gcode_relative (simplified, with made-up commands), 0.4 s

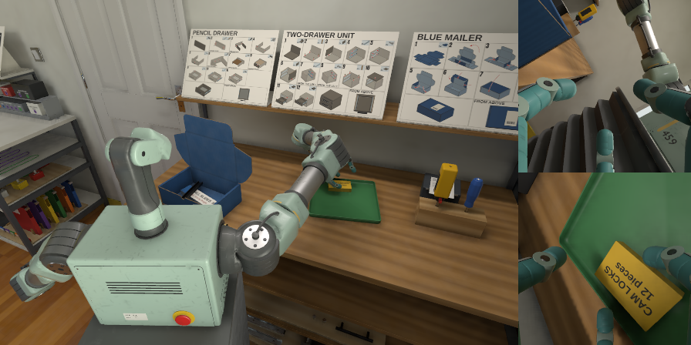R 587 -524 62, -9 -68 -73, 8 73 -68, 78, tips 0 -47 147, 41 24 147, -41 24 146. L 302 42 80, -5 -98 17, 4 16 99, 60, tips 0 38 146, 33 -19 147, -33 -19 146. Base. Camera -441 -265 738, 84 6 -53, 4 -100 -4

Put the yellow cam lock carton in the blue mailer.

T1 G91 G1 X-9.3 Y0.6 Z-9.9 A0.2 B-0.3 C0.4 S78.1
T2 G91 G1 X-0.2 Y-0.1 Z0.1 A0.0 B0.0 C0.0 S60.6
